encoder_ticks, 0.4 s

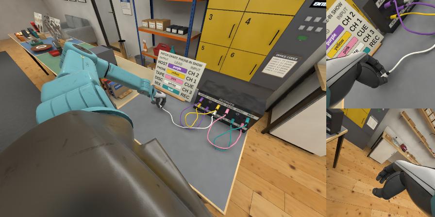R joints 107 90 -98 122 72 -63 36, 428 -402 1123, 0 0 -100, 100 0 0, 24, tips 15 27 124, 23 66 125, 7 67 125. L joints 10 90 -46 103 44 -21 52, 374 502 895, -4 0 -100, -100 -9 4, 7, tips 15 -35 124, 24 -58 125, 5 -58 125. Torso joints 394. Base. Head 55 48. Camera 87 64 1448, 39 54 -75, 82 -58 0
3267,3071,929,3436,2865,1329,2463,24,15,27,124,23,66,125,7,67,125,2157,3073,1520,3220,2543,1804,2639,7,15,-35,124,24,-58,125,5,-58,125,394,0,0,2048,2670,2597

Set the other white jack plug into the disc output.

3267,3071,929,3436,2865,1330,2463,25,15,27,124,24,66,125,7,67,125,2165,3181,1587,3352,2725,1779,2470,0,18,-61,114,21,-45,120,5,-46,119,394,0,0,2048,2669,2597
